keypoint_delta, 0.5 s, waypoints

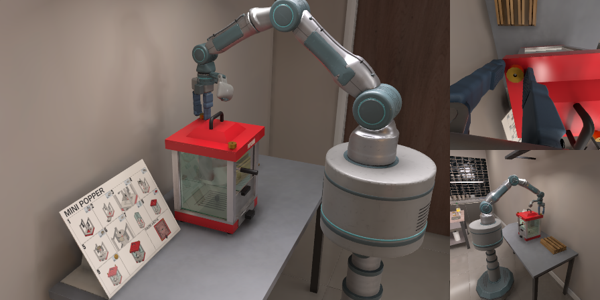R -74 596 1752, 0 100 0, 70 0 -71, 38. Base. Camera 959, 0 39 92, 100 0 0

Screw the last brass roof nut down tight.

R503500519487500438513500563 B500500500
